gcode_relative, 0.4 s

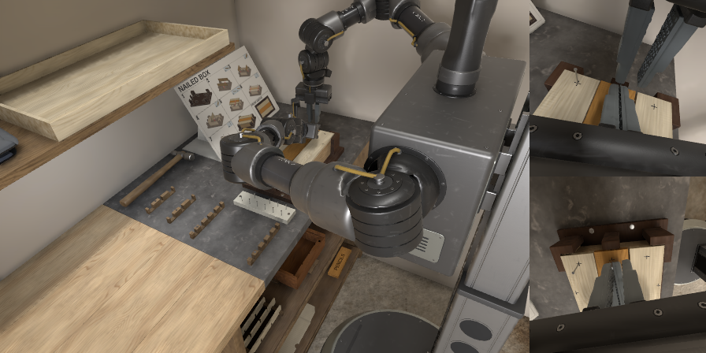R 503 -332 933, 0 0 -100, -99 -16 0, 14. L 510 -316 900, 15 -86 -48, -99 -16 0, 1. Base. Camera -36 672 1589, 48 -62 -62, -83 -56 -9

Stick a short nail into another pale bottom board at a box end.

T1 G91 G1 X0.1 Y-0.2 Z2.8
T2 G91 G1 X0.2 Y0.6 Z0.6 A0.0 B0.0 C0.0 S17.9
